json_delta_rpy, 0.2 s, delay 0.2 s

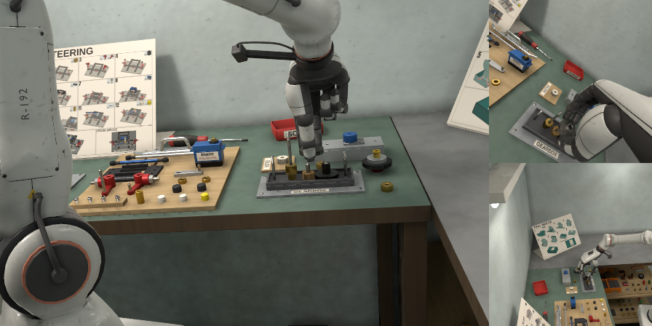R 540 -218 84, 3 0 -100, 98 19 2, 34, tips 22 37 176, 34 91 178, 8 93 178, -14 60 80, -31 59 72. Base. Camera -377 -433 400, 88 33 -34, 32 -94 -11

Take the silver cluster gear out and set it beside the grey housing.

{"arm": {"position": {"x": -3.6, "y": -48.2, "z": -0.4}, "grip": 0.14}}
